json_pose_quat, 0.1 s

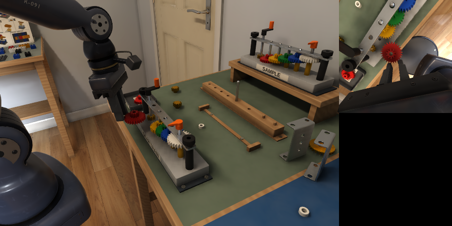R 320 -59 901, 6 -11 -99, -84 -54 1, 19. Base. Camera 17 -516 1215, 62 59 -52, 66 -75 -6
{"arm": {"position": [0.320, -0.059, 0.901], "rotation": [0.032, 0.875, -0.481, 0.054], "gripper": 0.019}, "base": [0.000, 0.000, 0.000]}

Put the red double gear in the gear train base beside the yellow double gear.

{"arm": {"position": [0.320, -0.060, 0.880], "rotation": [0.031, 0.875, -0.480, 0.055], "gripper": 0.000}}
